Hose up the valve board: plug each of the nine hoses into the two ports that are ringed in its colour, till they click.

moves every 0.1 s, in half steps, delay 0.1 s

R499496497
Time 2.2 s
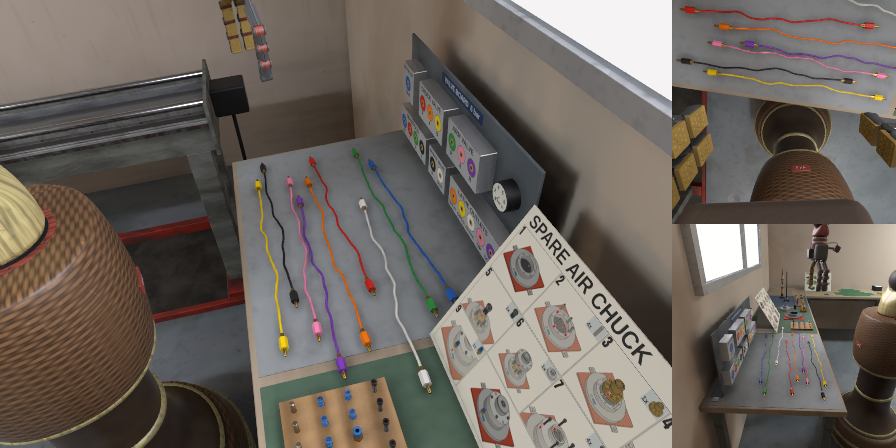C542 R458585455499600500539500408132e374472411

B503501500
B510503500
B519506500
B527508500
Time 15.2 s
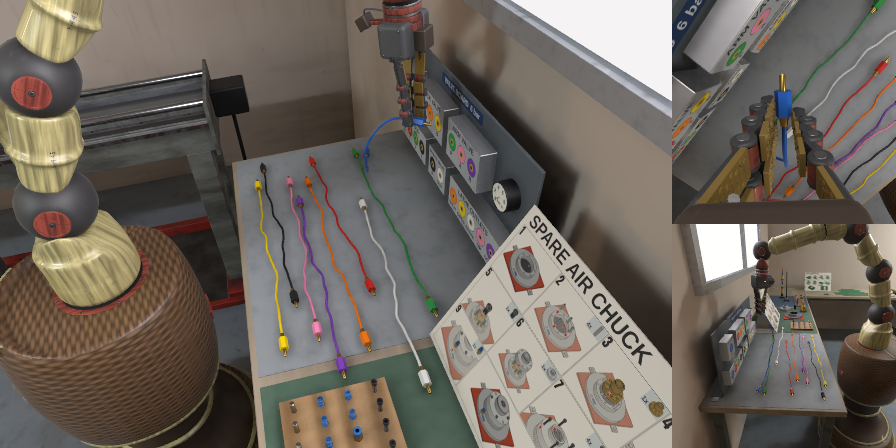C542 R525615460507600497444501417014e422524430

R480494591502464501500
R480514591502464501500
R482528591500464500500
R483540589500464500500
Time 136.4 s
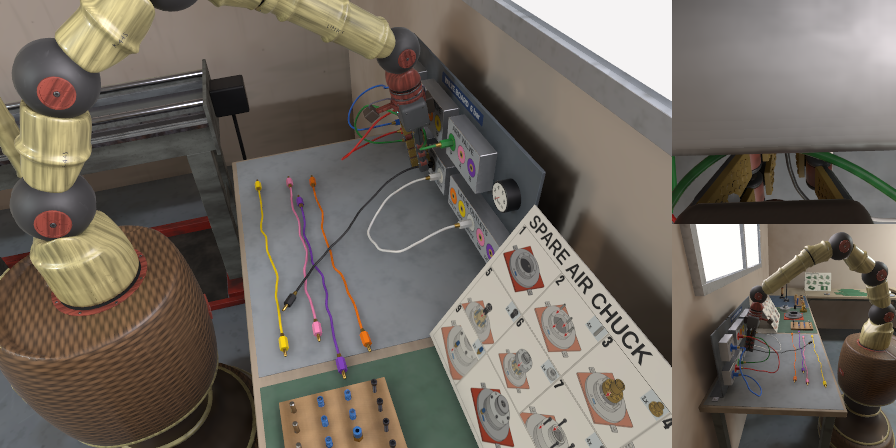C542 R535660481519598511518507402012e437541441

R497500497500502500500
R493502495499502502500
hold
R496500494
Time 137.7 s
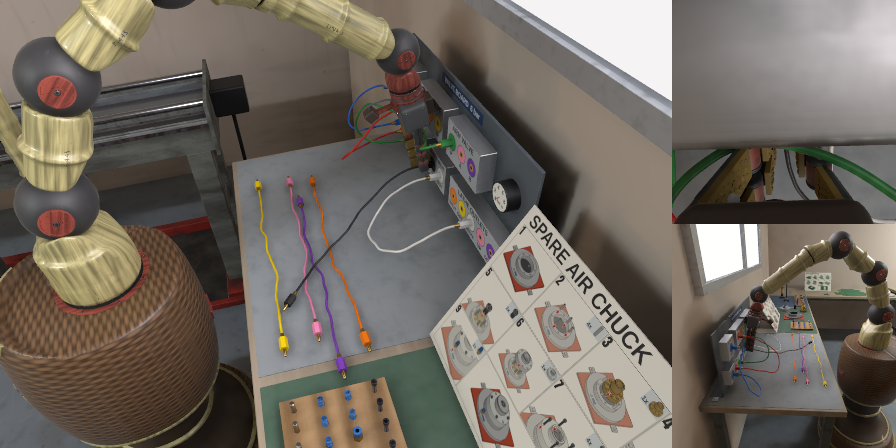C542 R535660481519598511518507402012e436540440

hold
hold
hold
hold
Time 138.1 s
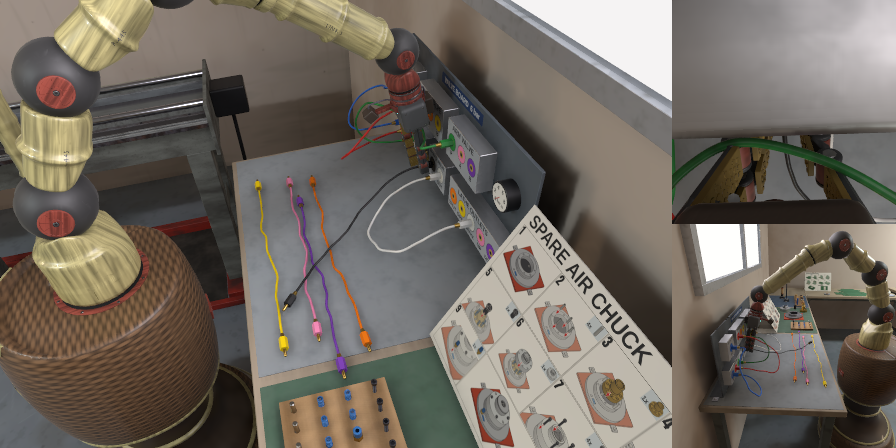C542 R535660480519598511518507402027e436539440

R499494497
R495484496500502500500
R489464494
R484436490
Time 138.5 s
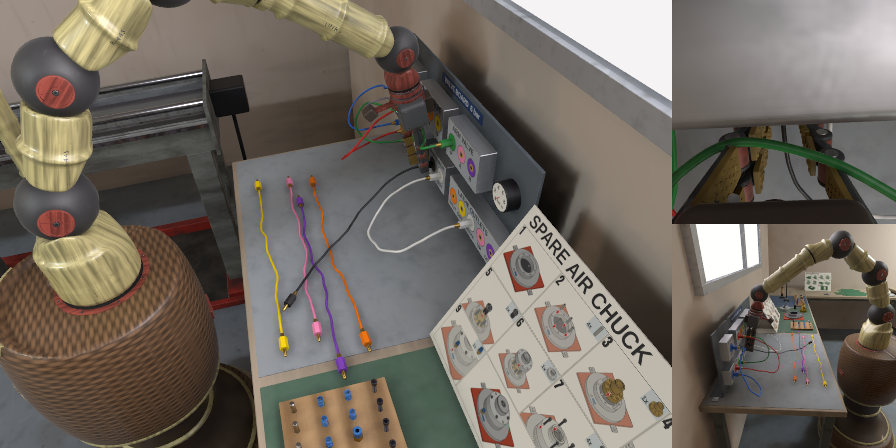C542 R534659480519598511517507402026e435539440

R481414489
R479402486
R479396486499500502500
R478394486499504502500
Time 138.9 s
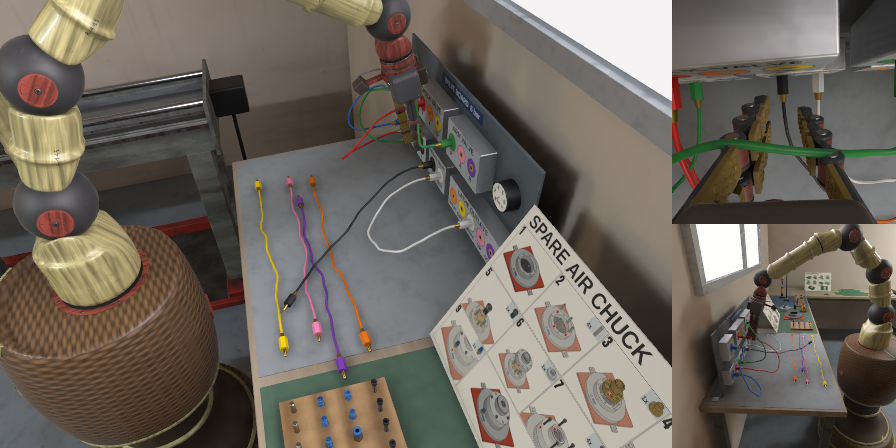C542 R530640478520597511517507402026e427531437

R474400482499512502500
R469414479501524503500
R464430475502534505500
R460444469502538505500
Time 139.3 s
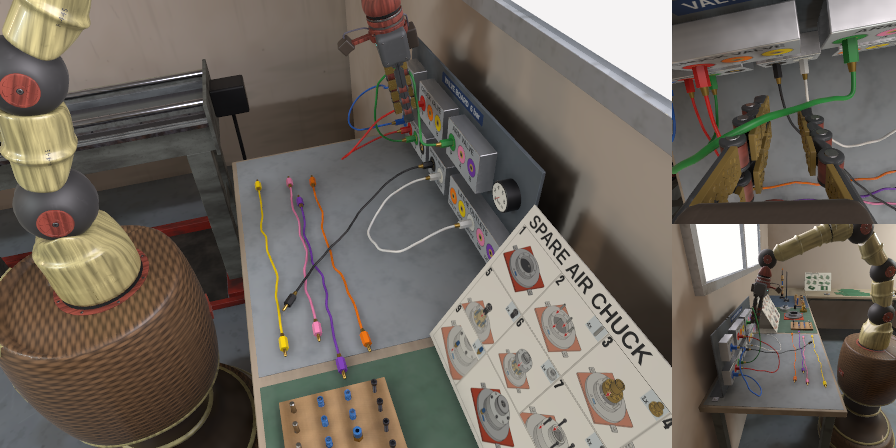C542 R524621474520598509505508400026e417524433

R456458463503538503500
R452472457503536503500
R448482454503536503500
R449492452501536503500
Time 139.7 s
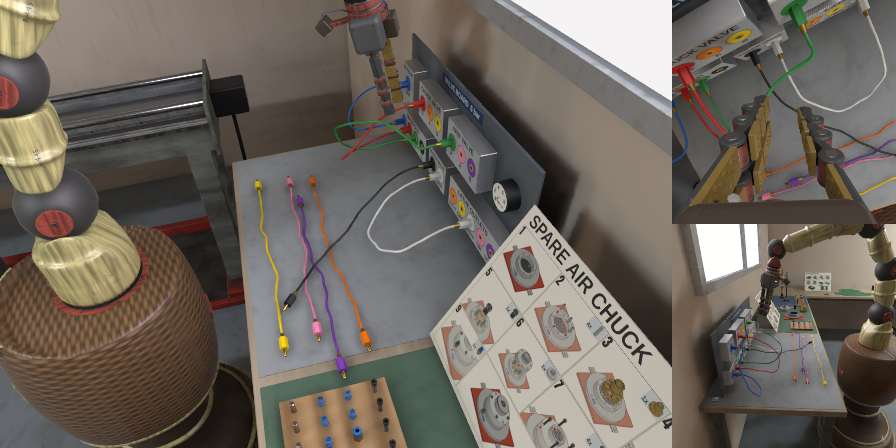C542 R515613466520598506477510403026e407519428

R448500454501536503500
R448506454503538503500
R448512454503538503500
R449516452503536503500
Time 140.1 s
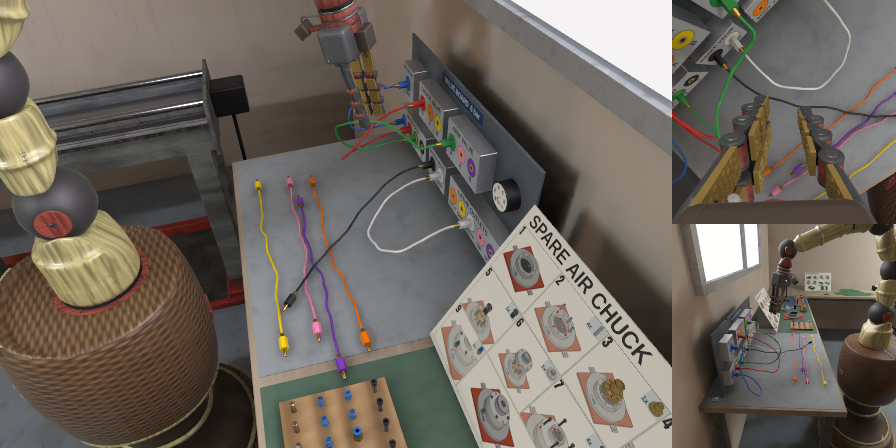C542 R504614456519598502451511414026e396515424

R450520455504536501500
R452524455504536501500
R452528455504536501500
R454530456504536501500
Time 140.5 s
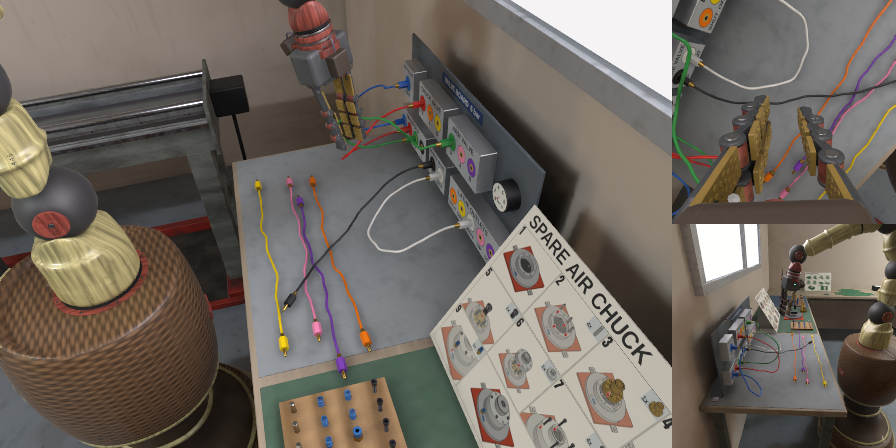C542 R494620446519598500429513431026e387514420

R455530459502536501500
R455532459502536501500
R458534457504536501500
R458536457504536499500
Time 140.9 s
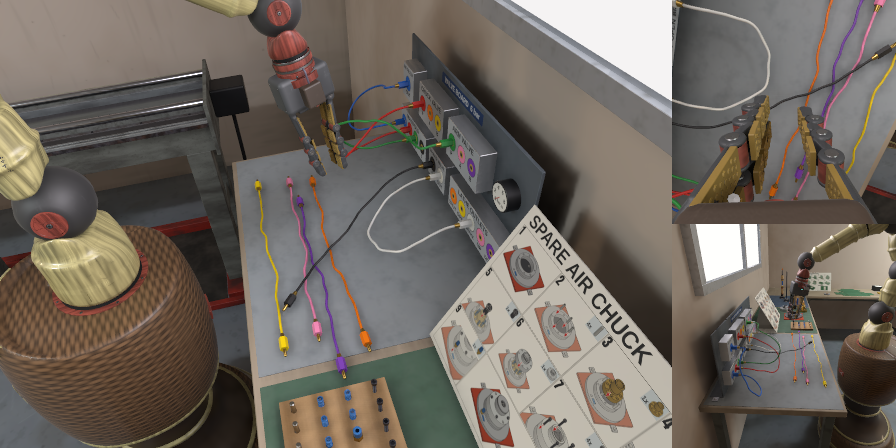C542 R483628436518598497411515456026e379514417

R459538460503536499500
R459540460503536499500
R461542461503536499500
R463542461503536499500
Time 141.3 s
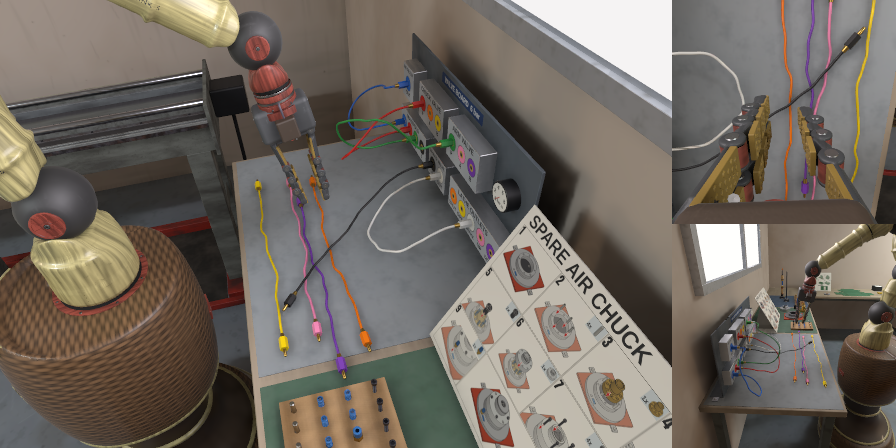C542 R476636428518598495404516479026e375514416

R464544464503536499500
R464546464503536499500
R466548465503536499500
R468548465503536499500
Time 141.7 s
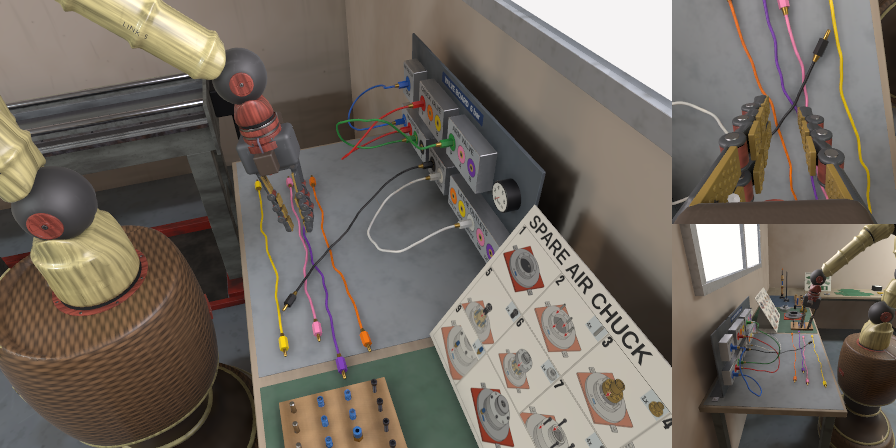C542 R467648420517598492402517510026e374516416

R472550467503536499500
R475552468501536496500
R477558469501534496500
R482562472501528496500
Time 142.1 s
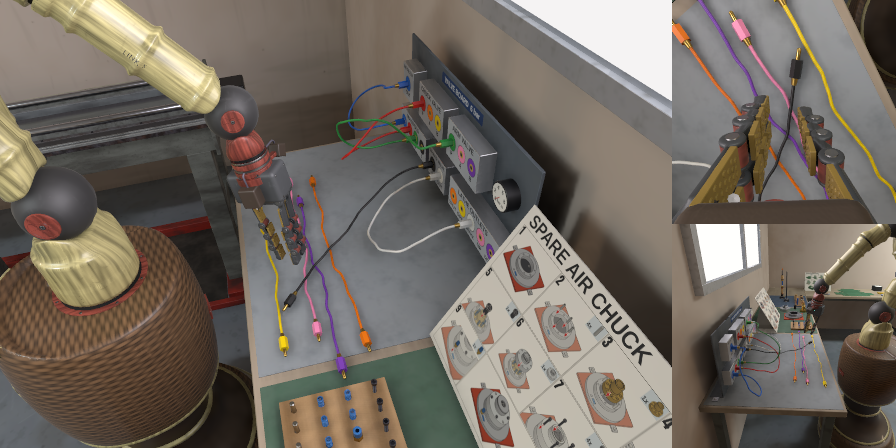C542 R463659414516598490407518533026e376517416

R489560477501522498500
R495546485500512500500
R498528493500504500500
R499510497
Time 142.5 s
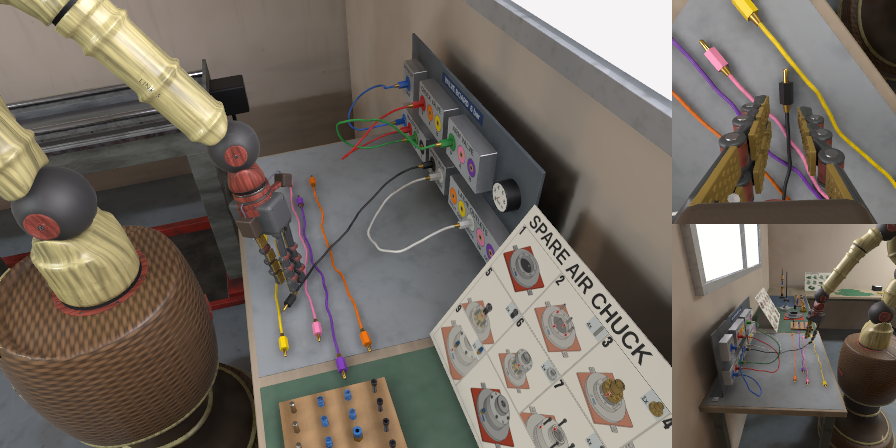C542 R461671410515598488413519545026e385520416

hold
hold
hold
hold
R502508501500500500495
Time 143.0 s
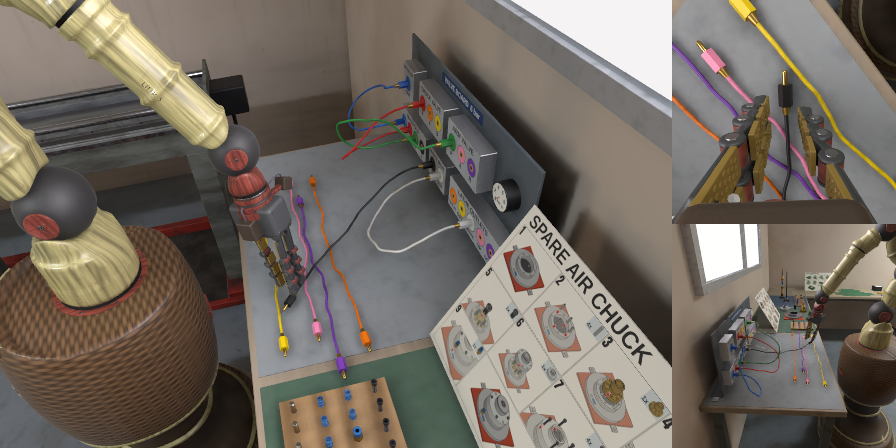C542 R461671409515598488413519545026e386521416

R503520503
R504530501
R503532497
R502524494
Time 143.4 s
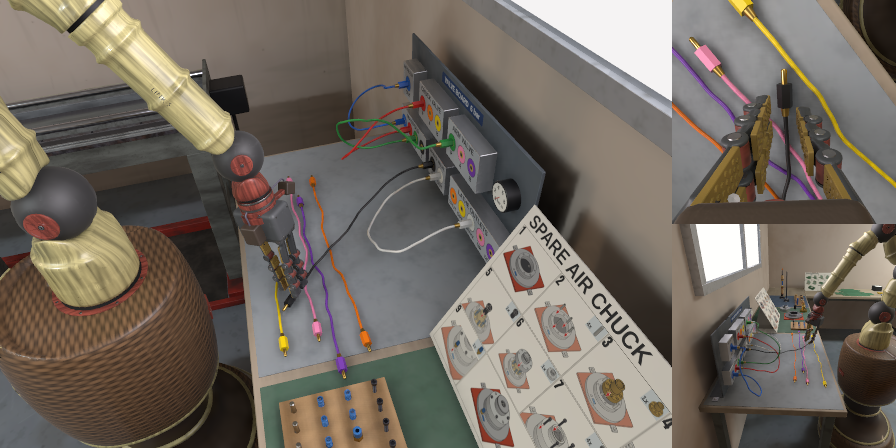C542 R462676410515598488413519545021e390523416

R499514496
R501504498
hold
hold
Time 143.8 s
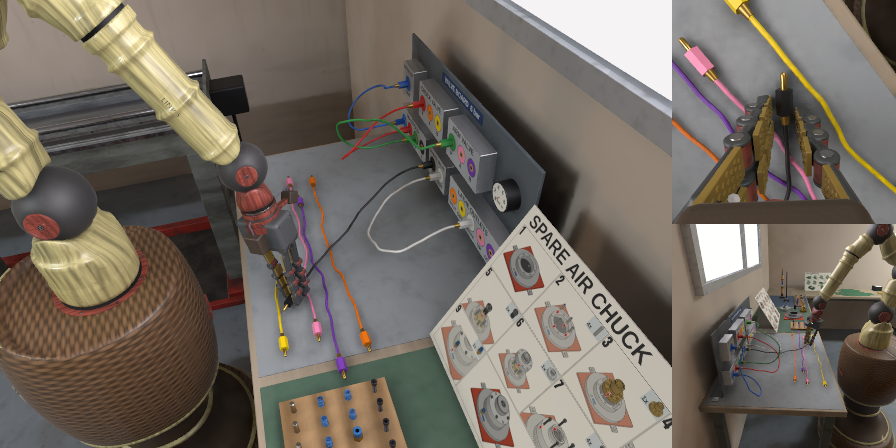C542 R462680409515598488413519545022e394525416

R498500499499502497478
hold
R500500500500500500500
hold
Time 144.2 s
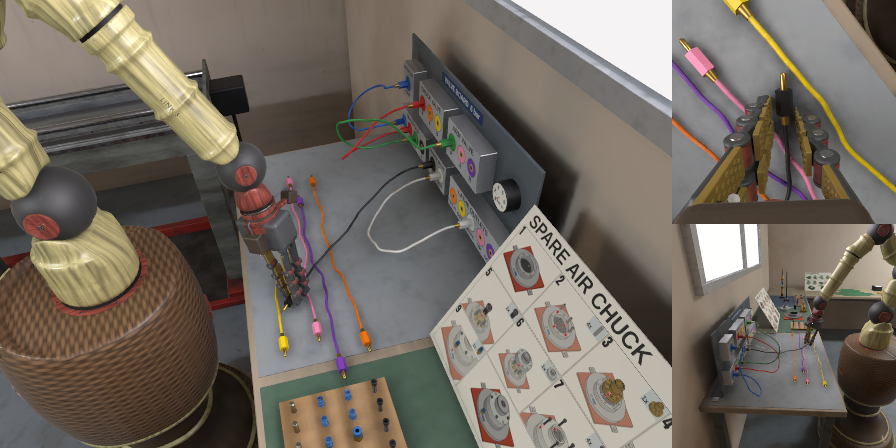C542 R462680409516598488413520546021e393525416

hold
hold
hold
hold
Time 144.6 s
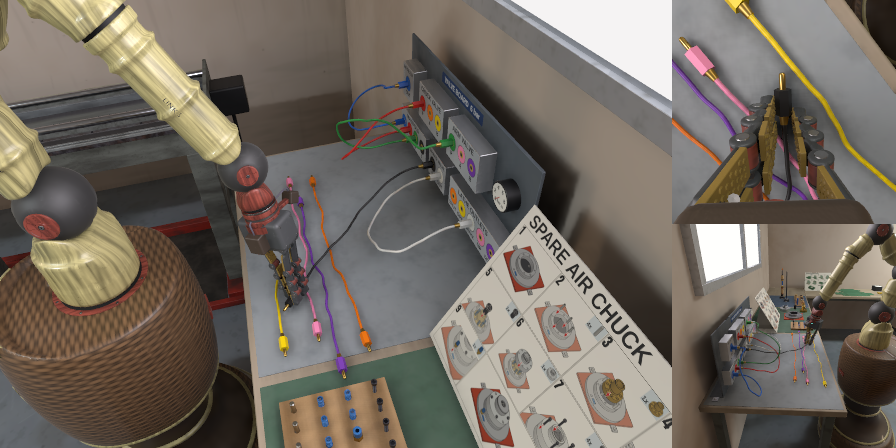C542 R463680409515598488413519546014e394525416

hold
hold
hold
hold
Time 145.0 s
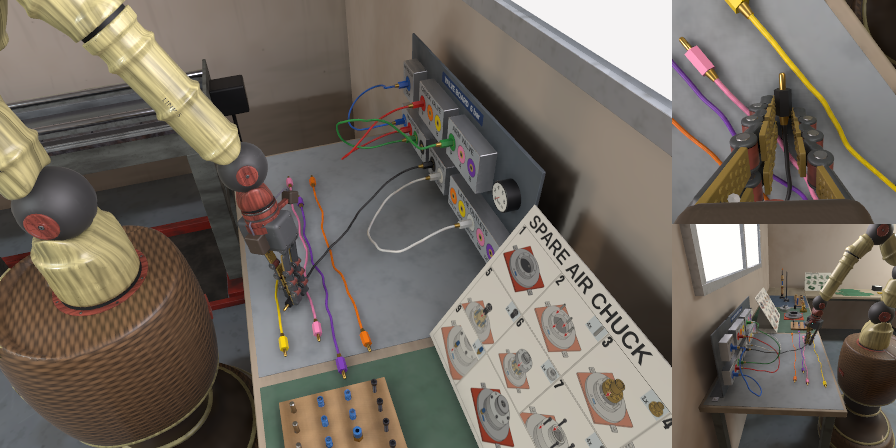C542 R463680409515598488413519546014e394525416

hold
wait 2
R497498501
hold
R498498499
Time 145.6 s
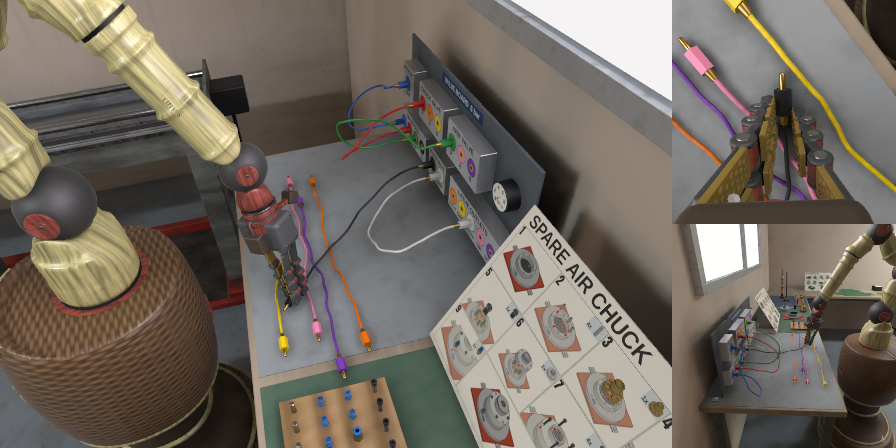C542 R462680410515598488413519546014e394525416

hold
R498496499
R496486501
R496472505
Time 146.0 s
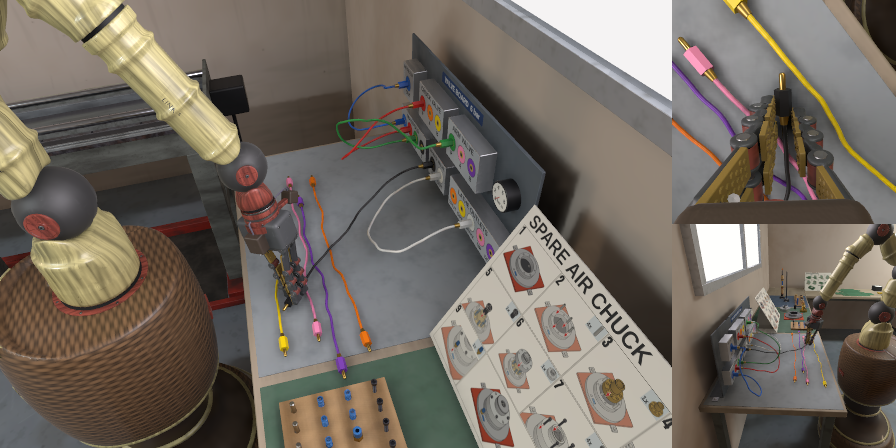C542 R462680410515598488413519546014e394525416

R504460518501494498500
R514454533499486497500
R523458542498476499500
R527468544498468499500
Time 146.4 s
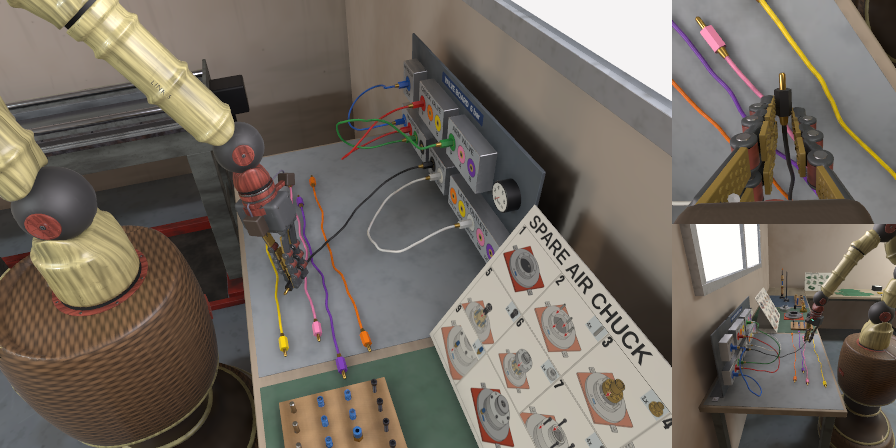C542 R465670416518598488409521537014e387521417

R529474544499464497500
R529476544499464496500
R529476544499464496500
R529478544499464496500
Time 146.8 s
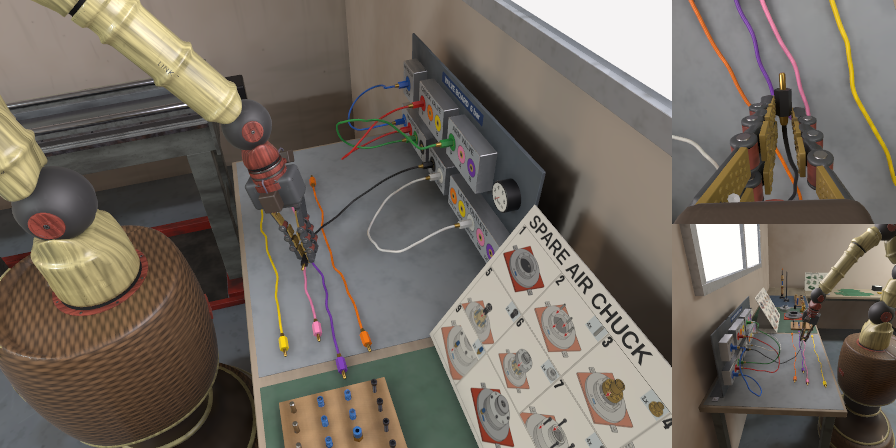C542 R470666425522597492404523514014e387520418

R531480545499462496500
R531482545501462496500
R531482545501464496500
R530482542501464496500
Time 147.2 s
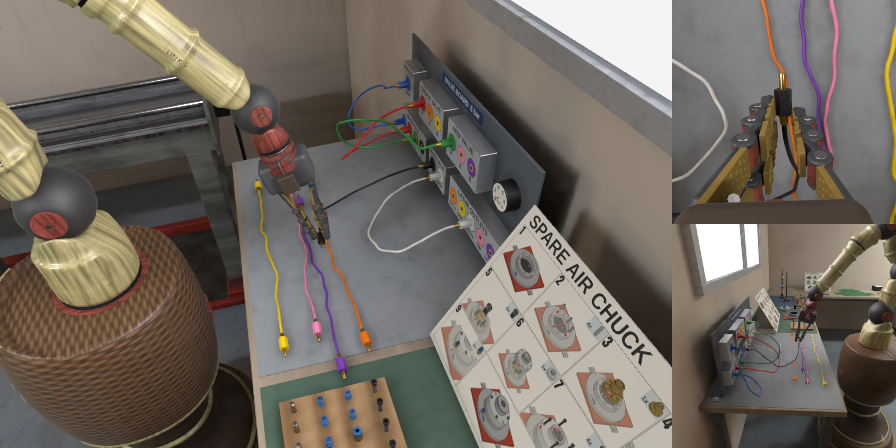C542 R477662435526597498404526487014e389520420

R529482544502464494500
R531482545502464494500
R531486543501462496500
R533486544501462496500
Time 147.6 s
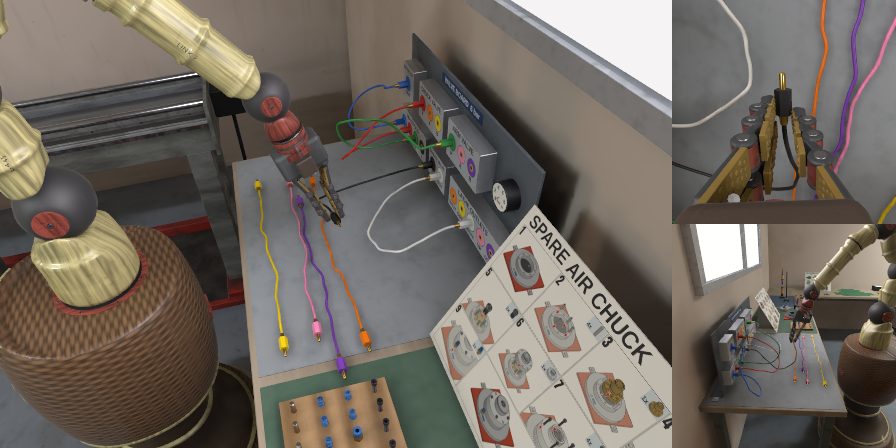C542 R485659446528596507414529458014e393519422

R533486546502464494500
R531486545502464494500
R531486543501462496500
R533486544503462497500
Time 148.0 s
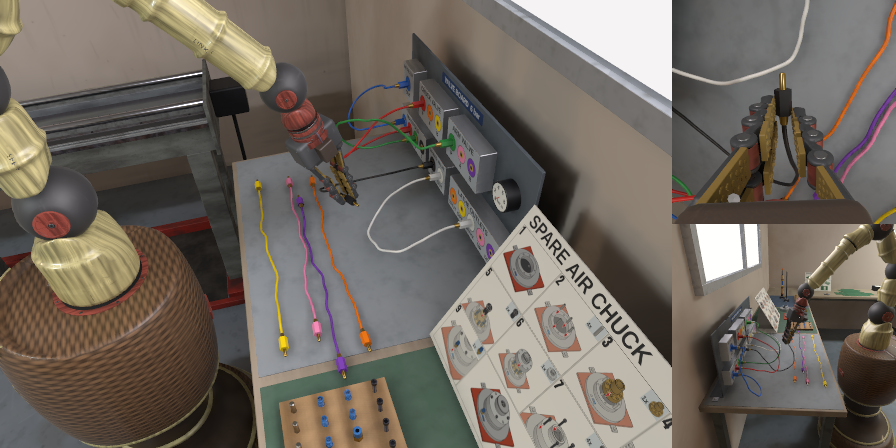C542 R491657455528595514427531439014e396520423

R533490544503464497500
R531490543504464495500
R531490543504462495500
R531492543503462497500
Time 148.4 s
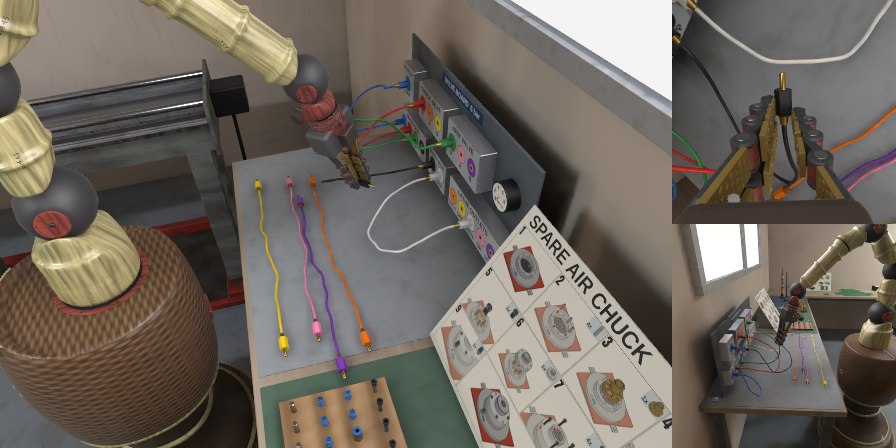C542 R499655466525594525450534420014e404524426

R533494544503464497500
R533494544505464498500
R533496544505462498500
R534498542505462498500
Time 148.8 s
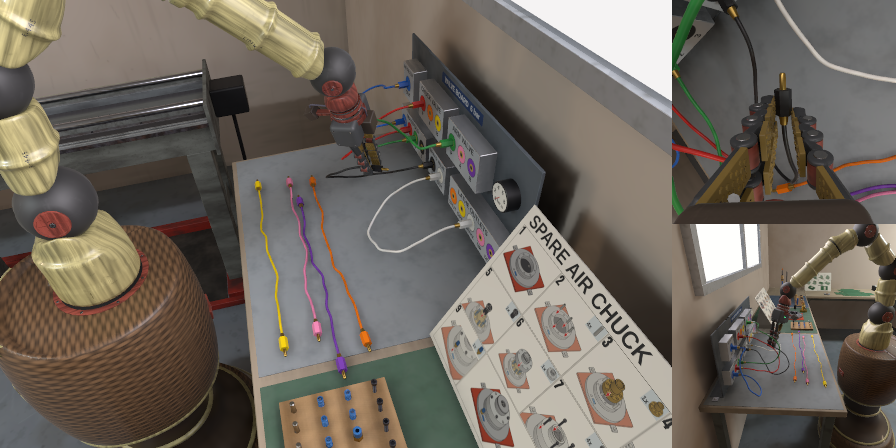C542 R506655475519593532471536411014e411527428

R534500542505464498500
R534502542505464498500
R534504542505464498500
R537508541505466498500
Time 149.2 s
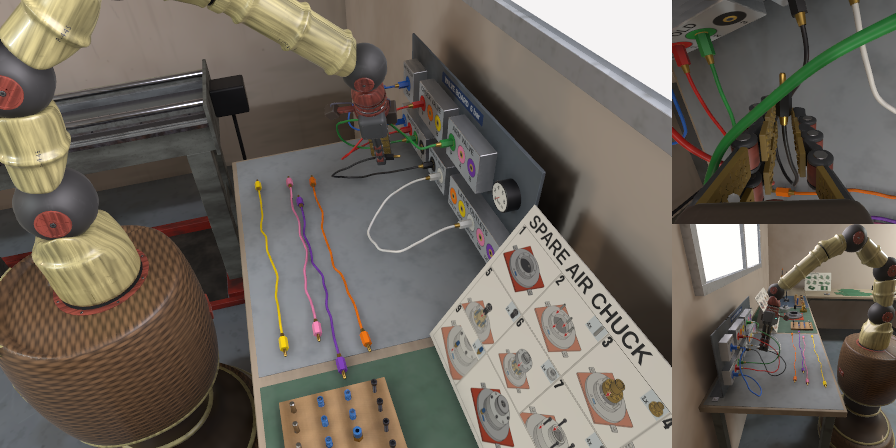C542 R513656485509592539498539408014e422533431

R539514539505468498500
R540520537503474499500
R532522528503486499500
R521518518503494499500
